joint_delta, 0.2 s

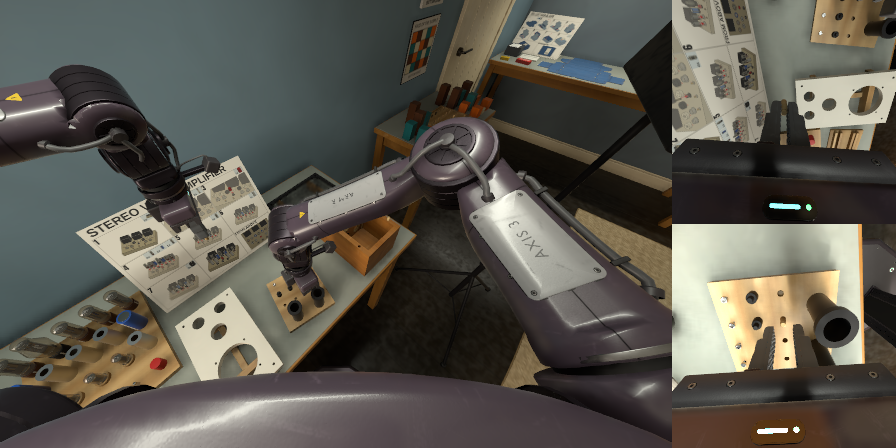R joints 97 -11 -123 86 -56 9 64, 387 92 891, -1 0 -100, -83 -55 1, 21. L joints 135 60 -130 114 -82 19 81, 430 308 1098, 0 0 -100, -84 -55 0, 7. Torso joints 805. Base. Head 0 52. Camera 131 3 1509, 61 0 -79, 0 -100 0

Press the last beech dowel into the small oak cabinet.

R497499498497501499499500 L500500500500500500500493 B500500500 E499500
